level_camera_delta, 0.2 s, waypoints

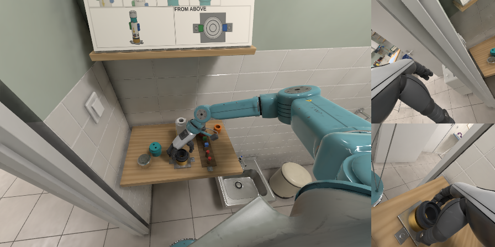R -15 547 348, 1 100 0, -92 1 -39, 68, tips 15 5 124, 21 88 125, 4 88 125. L -366 96 -18, 0 100 0, 47 0 -88, 96, tips 15 12 123, 21 -106 124, 4 -106 125. Base. Head -28 45. Camera 604, 0 71 70, 100 0 0

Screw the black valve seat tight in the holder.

R500500499500452501501t500500500i500500500m500500500 L500500500 B500500500 E500500
